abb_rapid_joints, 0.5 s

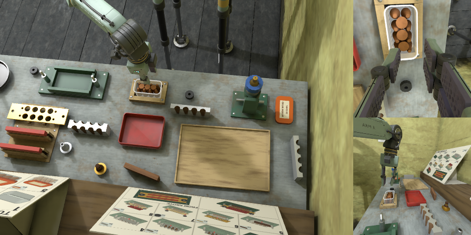R joints 67 107 -71 116 120 -103 -36, 594 -31 116, -12 1 -99, -99 -3 12, 31. Torso joints 534. Camera 1135 264 1130, -37 -15 -92, -21 97 -8
MoveAbsJ [66.6,107.0,-70.5,116.0,120.2,-103.0,-36.0], vmax, fine, tool0;
g_MoveTo 30.7;
Set_torso [533.9];

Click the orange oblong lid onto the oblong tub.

MoveAbsJ [55.0,111.8,-70.4,123.0,124.3,-95.1,-1.6], vmax, fine, tool0;
g_MoveTo 65.1;
